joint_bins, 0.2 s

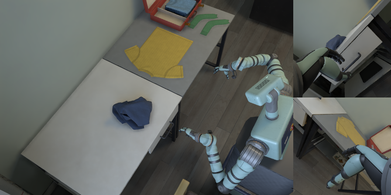R joints 45 71 -10 133 93 -113 91, 502 -272 210, 0 0 -100, 100 0 0, 81, tips 13 -10 103, 18 89 104, 3 90 105. L joints 20 30 -18 132 12 -79 64, 531 197 98, 49 0 -87, -87 -1 -49, 37, tips 13 -17 104, 18 -66 105, 4 -68 105. Torso joints 111. Base. Camera 214 977 1955, 31 -41 -86, -85 -53 -6

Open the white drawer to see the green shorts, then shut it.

128 128 128 128 128 128 128 255 128 128 128 128 128 128 128 128 128 126 130 124 107 81 179 135 138 128 128 128 128 130 128 128 129 128 128 128 128 128
